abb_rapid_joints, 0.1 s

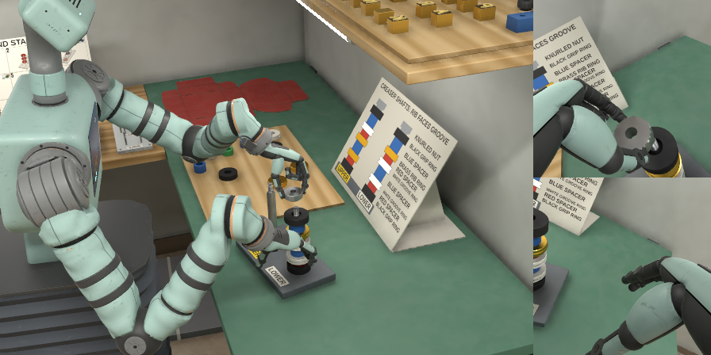R joints 21 13 11 129 77 -131 68, 440 -221 967, 0 35 -94, 100 0 0, 81, tips 13 -10 103, 18 89 104, 3 90 105. L joints 55 13 -37 108 60 -124 120, 493 -40 1012, 7 -36 -93, -99 -17 -1, 22, tips 13 -14 104, 13 -59 105, 5 -37 53. Torso joints 271. Base. Camera 293 -1304 1765, 10 87 -49, 99 -15 -6
T_ROB_R: MoveAbsJ [20.5,13.2,11.0,129.0,77.5,-131.0,68.5], vmax, fine, tool0;
T_ROB_R: g_MoveTo 80.6;
T_ROB_R: Set_thumb [12.6,-10.3,103.3];
T_ROB_R: Set_index [17.8,89.0,104.3];
T_ROB_R: Set_middle [3.4,89.6,105.3];
T_ROB_L: MoveAbsJ [55.0,12.9,-37.3,107.9,60.1,-123.8,120.1], vmax, fine, tool0;
T_ROB_L: g_MoveTo 21.7;
T_ROB_L: Set_thumb [12.9,-14.0,104.5];
T_ROB_L: Set_index [12.9,-59.3,105.3];
T_ROB_L: Set_middle [5.4,-37.3,52.8];
Set_torso [271.4];
Set_base [0.0,0.0,0.0];

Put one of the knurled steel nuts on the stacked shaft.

T_ROB_R: MoveAbsJ [20.6,13.2,11.0,129.1,77.6,-131.2,68.7], vmax, fine, tool0;
T_ROB_L: MoveAbsJ [56.0,12.5,-39.5,105.8,58.3,-120.7,120.3], vmax, fine, tool0;
T_ROB_L: g_MoveTo 6.4;
T_ROB_L: Set_thumb [14.8,-34.9,100.3];
T_ROB_L: Set_index [15.7,-38.5,98.7];
T_ROB_L: Set_middle [5.4,-37.3,52.7];
